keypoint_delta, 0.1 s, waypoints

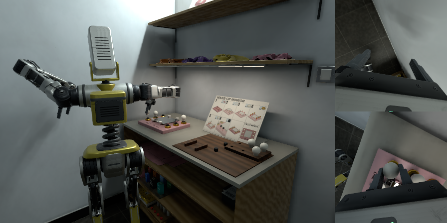R -180 384 1672, -29 96 6, 24 1 97, 40. L -742 325 1343, -34 94 0, -1 0 100, 110. Base. Camera 493, 0 22 97, 100 1 0

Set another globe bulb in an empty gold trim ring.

R501502500501500504499500495 L499500499500500499501500499
